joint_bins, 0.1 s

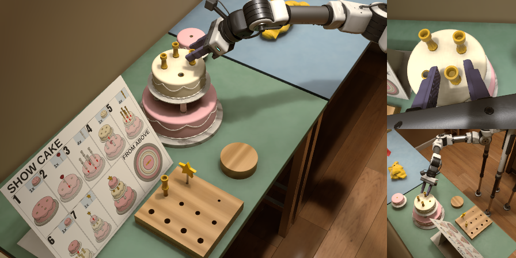R joints 19 87 -76 95 -118 64 36, 831 361 246, 54 51 -67, 68 -73 -1, 35. Torso joints 614. Base. Camera -121 974 1199, 56 -36 -75, -55 -84 -1

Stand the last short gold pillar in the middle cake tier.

128 130 130 129 130 131 129 81 128 128 128 128
